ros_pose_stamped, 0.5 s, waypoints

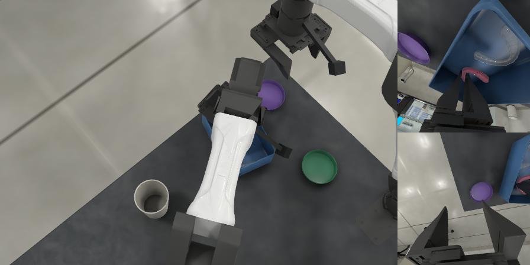R 399 -296 915, -6 -2 -100, -1 100 -2, 75. L 402 -126 826, 42 -11 -90, -16 97 -19, 10. Camera 155 159 1752, 28 -22 -93, -61 -79 0
right_pose: {position: {x: 0.3987, y: -0.2965, z: 0.9152}, orientation: {x: 0.007, y: -1.000, z: 0.009, w: 0.029}}
right_gripper: {position: 0.0750}
left_pose: {position: {x: 0.4017, y: -0.1262, z: 0.8265}, orientation: {x: -0.098, y: 0.970, z: -0.076, w: 0.210}}
left_gripper: {position: 0.0096}

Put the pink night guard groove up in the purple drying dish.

right_pose: {position: {x: 0.3985, y: -0.2916, z: 0.9151}, orientation: {x: -0.005, y: -1.000, z: -0.004, w: 0.030}}
left_pose: {position: {x: 0.3702, y: -0.1222, z: 0.8889}, orientation: {x: -0.100, y: 0.969, z: -0.088, w: 0.207}}
left_gripper: {position: 0.0000}
